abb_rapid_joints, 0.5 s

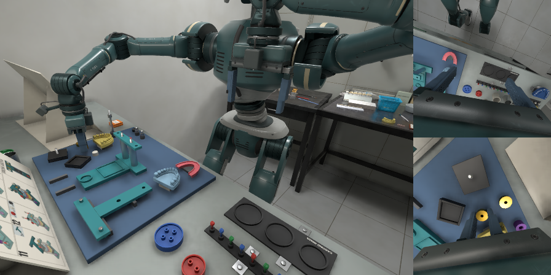R joints 90 55 -107 84 -88 73 -124, 507 -349 887, 0 0 -100, -45 -89 0, 24. L joints 115 48 -89 128 115 -95 81, 317 155 1105, 0 0 -100, 0 100 0, 110. Torso joints 410. Base. Camera 759 342 1249, -72 -52 -46, -60 80 3
T_ROB_R: MoveAbsJ [90.3,54.6,-106.9,83.8,-87.8,73.3,-124.1], vmax, fine, tool0;
T_ROB_R: g_MoveTo 23.9;
T_ROB_L: MoveAbsJ [114.8,48.1,-89.0,127.7,115.1,-95.1,80.8], vmax, fine, tool0;
T_ROB_L: g_MoveTo 110.0;
Set_torso [409.7];
Set_base [0.0,0.0,0.0];

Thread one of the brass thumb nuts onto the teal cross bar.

T_ROB_R: MoveAbsJ [99.1,51.8,-103.8,93.7,-84.7,83.2,-134.7], vmax, fine, tool0;
T_ROB_R: g_MoveTo 1.0;
T_ROB_L: MoveAbsJ [114.6,48.2,-89.1,127.8,114.8,-94.9,80.9], vmax, fine, tool0;
Set_torso [411.5];
Set_base [-0.1,-0.2,0.0];
